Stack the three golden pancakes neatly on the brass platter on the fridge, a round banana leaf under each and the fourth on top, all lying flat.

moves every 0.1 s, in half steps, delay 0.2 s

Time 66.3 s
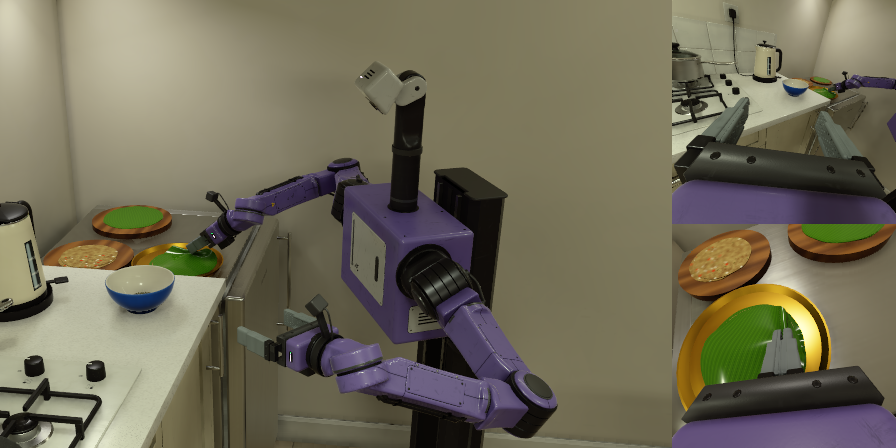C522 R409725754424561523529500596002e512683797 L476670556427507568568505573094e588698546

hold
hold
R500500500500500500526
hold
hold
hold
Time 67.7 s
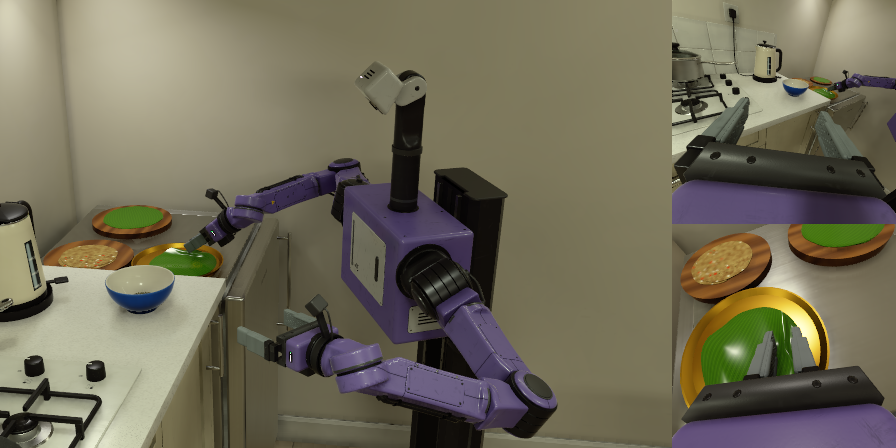C522 R408721754424561523529500596024e512683797 L476670556427507568568505573094e588698546

R386492457500486504500
R380498455500486504500
R382500453500486504500
R382500453500486504500
R382498453500484504500
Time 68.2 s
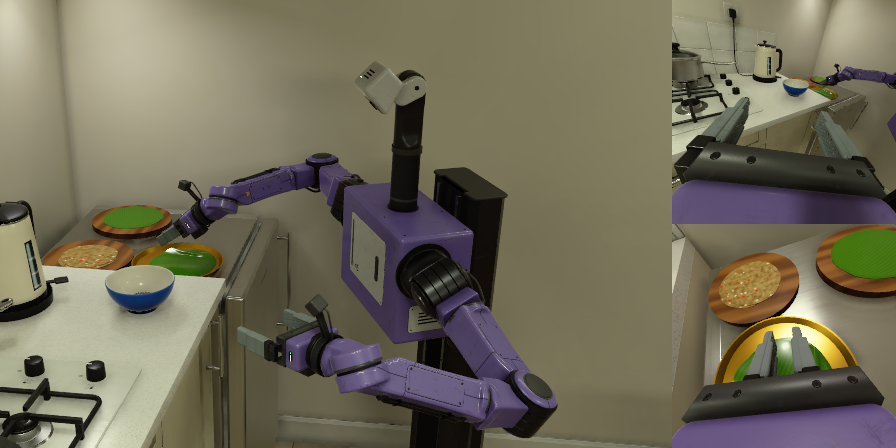C522 R389715746422560517521500598024e494679794 L476670556427507568568505573094e588698546

R382500453500484504500
R382500453500484504500
R382500455500486504500e418488434
R388500457500486504500e424498432
R396504460500486504500e434502433
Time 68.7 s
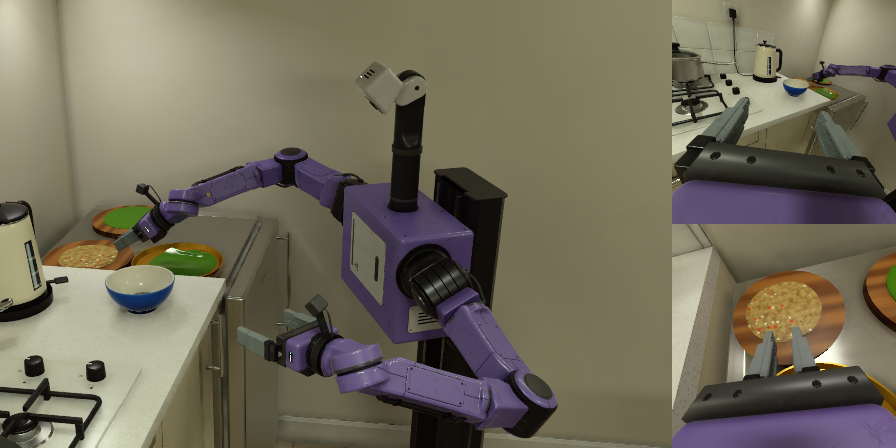C522 R363715736419558508510500599024e473673783 L476670556427507568568505573094e588698546

R419516470
R442528483500494502500
R465534493
R480532500500498502500
R492522501
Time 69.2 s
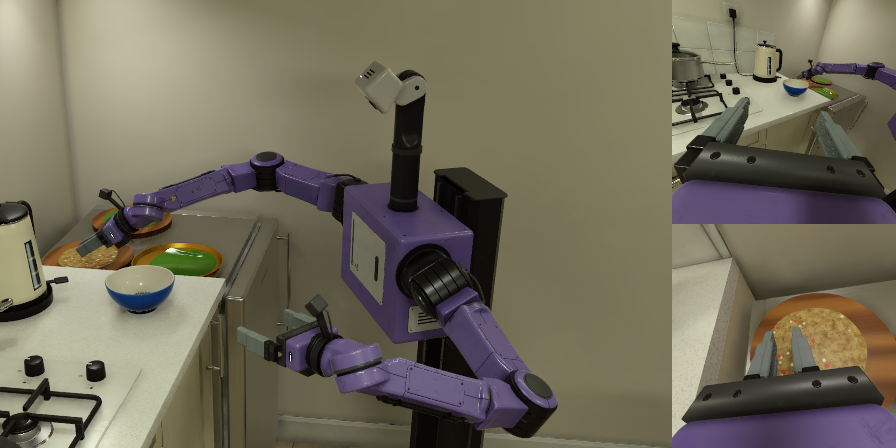C522 R342717729418557502502500600024e459673769 L476670556427507568568505573094e588698546

hold
hold
R500500500
hold
hold
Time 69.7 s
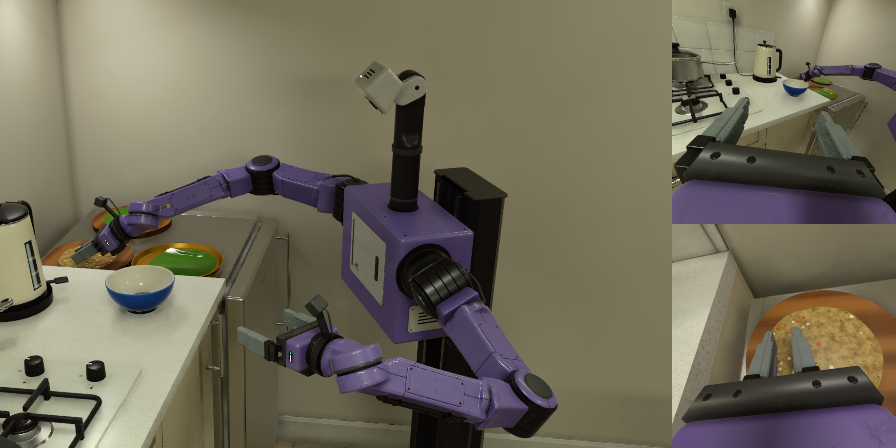C522 R339722728417556501501500600024e458674767 L476670556427507568568505573094e588698546

R500502502
R500504502
R500506502
R500508500
R500508500
R500508500
R500508500
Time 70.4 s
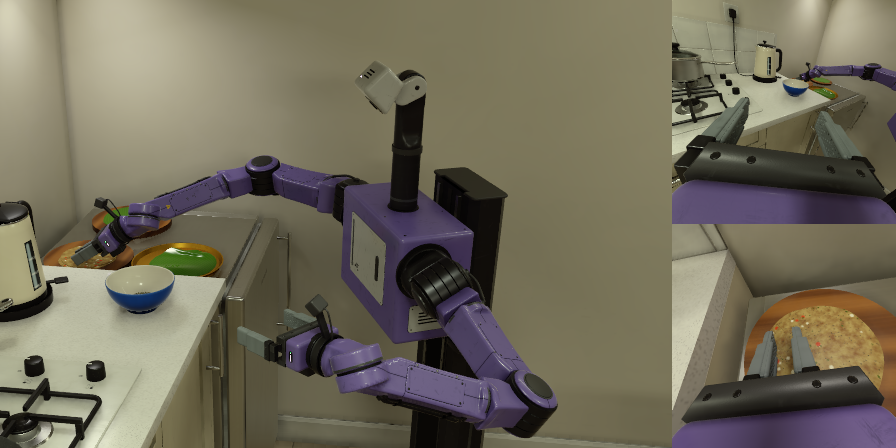C522 R339723729417556501501500600024e457675767 L476670556427507568568505573094e588698546

R500512500
R500500500
hold
hold
hold
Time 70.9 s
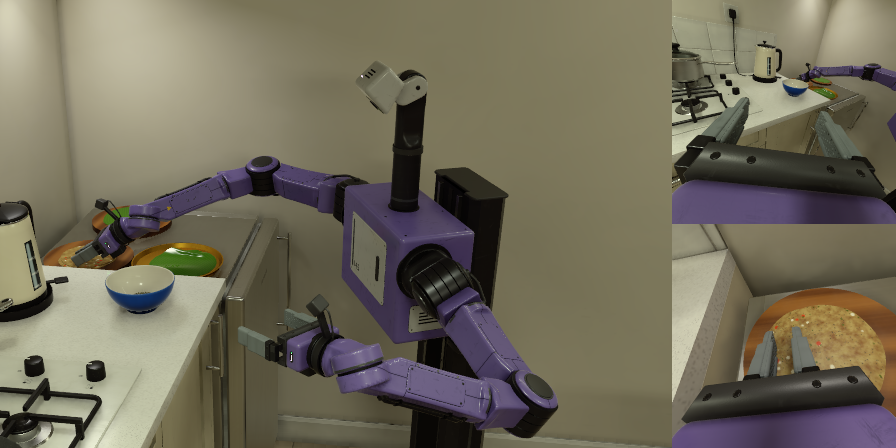C522 R340723729417555501501500600024e457675767 L476670556427507568568505573094e588698546

hold
hold
R500504500
hold
R500506500
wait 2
